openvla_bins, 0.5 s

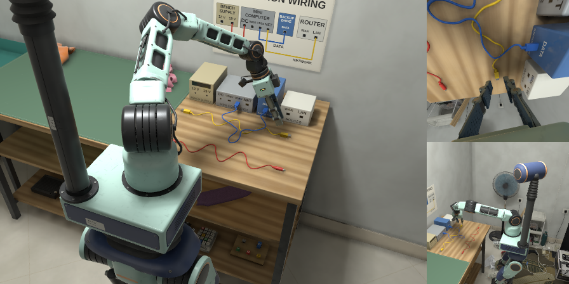R 240 -92 1466, 41 76 50, 18 -61 77, 33. Base. Camera 917, 2 -78 -62

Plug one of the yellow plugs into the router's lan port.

131 138 135 127 146 141 56 128 128 128
